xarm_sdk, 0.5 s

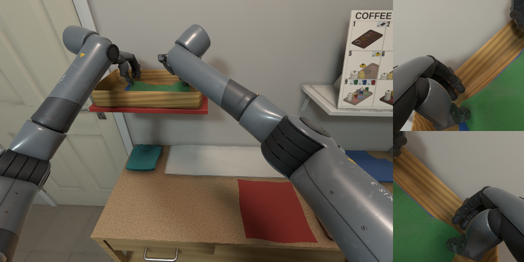R 774 127 423, 27 8 -96, 92 26 28, 25, tips 17 27 123, 25 68 125, 6 69 125, -13 40 64. L 759 323 427, 30 -4 -95, -94 14 -30, 24, tips 17 -26 123, 25 -69 125, 6 -65 124, -13 -41 65. Base. Head 6 38. Camera 136 9 674, 78 8 -62, 10 -99 0
right.set_servo_cartesian([773.6, 126.7, 423.1, 163.8, -0.1, 106.0])
right.set_gripper_position(223)
right.move_thumb(17.0, 26.9, 123.3)
right.move_index(25.5, 68.3, 124.6)
right.move_middle(5.6, 68.9, 124.5)
right.move_ring(-13.1, 39.8, 64.1)
left.set_servo_cartesian([759.0, 323.1, 427.0, -162.6, 0.1, -98.5])
left.set_gripper_position(211)
left.move_thumb(17.0, -26.4, 123.2)
left.move_index(25.5, -68.6, 124.8)
left.move_middle(5.6, -64.7, 123.9)
left.move_ring(-13.2, -41.3, 64.6)
base.move(0.0, 0.0, 0.0)
head.move(5.9, 38.1)

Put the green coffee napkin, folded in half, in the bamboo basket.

right.set_servo_cartesian([779.5, 126.6, 423.5, 161.5, 0.1, 106.0])
right.set_gripper_position(267)
right.move_thumb(16.9, 23.9, 123.5)
right.move_index(26.1, 70.3, 124.5)
right.move_middle(5.6, 70.4, 124.5)
right.move_ring(-13.4, 40.6, 66.9)
left.set_servo_cartesian([764.5, 323.2, 427.6, -160.1, -0.1, -98.5])
left.set_gripper_position(267)
left.move_thumb(17.0, -23.4, 124.2)
left.move_index(25.7, -69.8, 124.8)
left.move_middle(5.6, -70.7, 124.9)
left.move_ring(-13.3, -40.2, 65.8)
